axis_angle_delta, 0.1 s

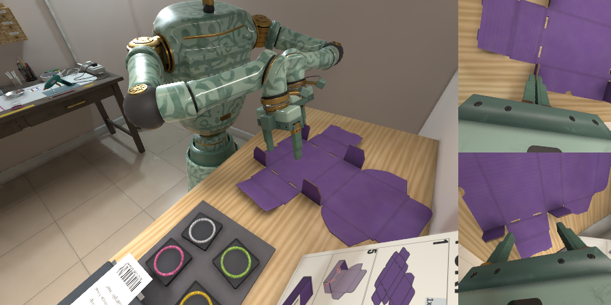R 552 -92 109, 30 0 -95, 95 -1 30, 86. L 459 122 58, 35 0 -94, -1 -100 0, 2. Base. Camera 830 -464 475, -64 44 -63, 61 79 -7

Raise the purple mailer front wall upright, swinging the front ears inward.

right position: 0.2 0.1 -0.1
left position: 1.1 0.0 0.3; rotation: 0.00 1.00 0.00 10.8; gripper: 0.0
base: 0.0 0.0 0.0
